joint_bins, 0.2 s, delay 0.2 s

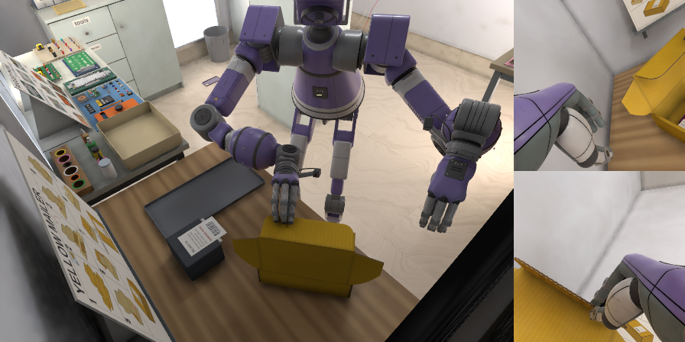R joints 91 24 -84 103 -43 -67 97, 633 44 220, 91 18 -38, 37 8 93, 0, tips 15 38 124, 20 52 126, 5 53 124, -13 51 122. L joints 71 45 0 105 54 -92 3, 569 334 248, 20 -5 -98, -96 21 -21, 30, tips 15 -24 124, 21 -70 125, 4 -69 125, -13 -70 121. Torso joints 390. Base. Camera 1105 178 883, -65 -27 -71, -31 95 -8

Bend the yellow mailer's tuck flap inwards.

128 128 128 127 128 128 128 0 128 128 128 128 128 128 128 128 128 128 129 129 128 128 128 128 128 128 128 81 128 128 128 128 128 128 128 128 128 128 128 128 128 128 128 128
